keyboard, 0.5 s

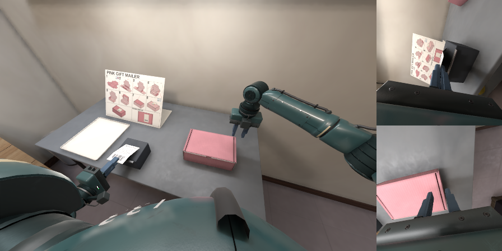R 226 421 382, 0 100 0, 97 0 -25, 30. L -293 453 264, 28 16 95, -4 99 -15, 0. Base. Head 14 44. Camera 564, 0 69 72, 100 0 0

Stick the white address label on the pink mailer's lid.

L> d42 r28 w20
